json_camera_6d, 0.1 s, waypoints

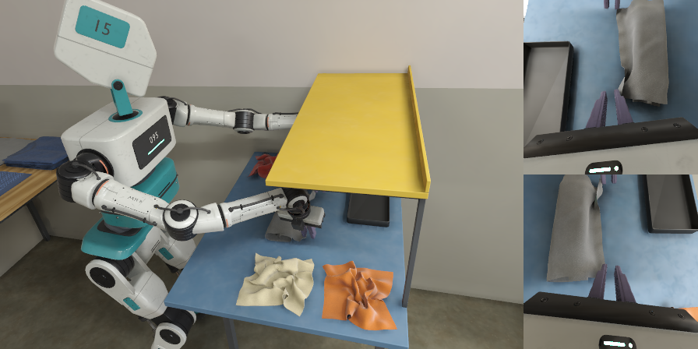R 154 191 1217, 26 53 81, 91 15 -39, 18. L 223 56 1427, 2 100 9, -99 0 15, 18. Base. Camera 841, -9 -85 -52
{"right": {"position": [0.154, 0.191, 1.217], "rotation": [0.331, -0.835, 0.439, 0.907, 0.154, -0.392], "gripper": 0.018}, "left": {"position": [0.223, 0.056, 1.427], "rotation": [-0.150, 0.087, -0.985, -0.989, 0.003, 0.151], "gripper": 0.018}, "base": [0.000, 0.000, 0.000]}

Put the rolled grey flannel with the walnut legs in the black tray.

{"right": {"position": [0.158, 0.190, 1.215], "rotation": [0.376, -0.832, 0.409, 0.881, 0.184, -0.436], "gripper": 0.018}, "left": {"position": [0.227, 0.055, 1.424], "rotation": [-0.094, 0.076, -0.993, -0.994, 0.040, 0.097], "gripper": 0.018}, "base": [0.000, 0.000, 0.000]}
